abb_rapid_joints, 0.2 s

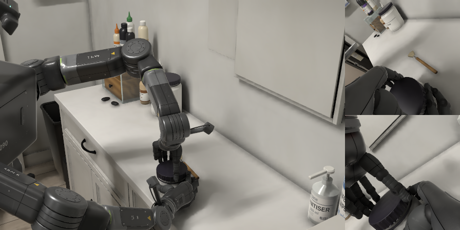R joints 79 5 -115 60 44 32 112, 502 198 48, -46 86 -20, 87 49 9, 96, tips 13 -13 122, 23 101 126, 4 99 126, -13 97 122, -28 104 102. L joints 110 22 -118 84 -80 105 -5, 499 201 91, 1 0 -100, 45 -89 0, 90, tips 14 4 125, 22 -101 126, 4 -100 126, -13 -98 122, -28 -95 107. Torso joints 193. Camera 780 -892 811, -22 87 -43, 97 24 -1
T_ROB_R: MoveAbsJ [79.5,5.4,-114.9,60.3,44.3,32.4,112.4], vmax, fine, tool0;
T_ROB_R: g_MoveTo 96.0;
T_ROB_R: Set_thumb [12.6,-12.6,122.4];
T_ROB_R: Set_index [22.5,100.7,125.9];
T_ROB_R: Set_middle [4.2,98.8,125.6];
T_ROB_R: Set_ring [-12.9,97.2,121.7];
T_ROB_R: Set_little [-28.4,104.4,101.6];
T_ROB_L: MoveAbsJ [110.0,21.6,-117.6,84.1,-80.3,105.1,-5.4], vmax, fine, tool0;
T_ROB_L: g_MoveTo 89.6;
T_ROB_L: Set_thumb [14.1,4.0,125.2];
T_ROB_L: Set_index [22.4,-101.3,125.6];
T_ROB_L: Set_middle [3.5,-99.7,125.7];
T_ROB_L: Set_ring [-12.8,-97.6,121.6];
T_ROB_L: Set_little [-27.6,-95.1,106.9];
Set_torso [193.4];

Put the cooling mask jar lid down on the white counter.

T_ROB_R: MoveAbsJ [78.8,5.4,-114.5,60.0,44.3,32.9,111.6], vmax, fine, tool0;
T_ROB_R: g_MoveTo 82.4;
T_ROB_R: Set_thumb [12.0,45.3,121.3];
T_ROB_R: Set_index [20.2,73.8,128.8];
T_ROB_R: Set_middle [6.9,84.4,125.7];
T_ROB_R: Set_ring [-12.7,95.8,121.9];
T_ROB_L: MoveAbsJ [108.1,20.9,-116.3,77.8,-74.3,107.2,2.1], vmax, fine, tool0;
T_ROB_L: g_MoveTo 75.0;
T_ROB_L: Set_thumb [20.1,-52.0,120.2];
T_ROB_L: Set_index [20.2,-70.8,128.5];
T_ROB_L: Set_middle [4.5,-84.4,125.0];
T_ROB_L: Set_ring [-12.8,-97.4,121.7];
T_ROB_L: Set_little [-28.1,-97.4,105.8];
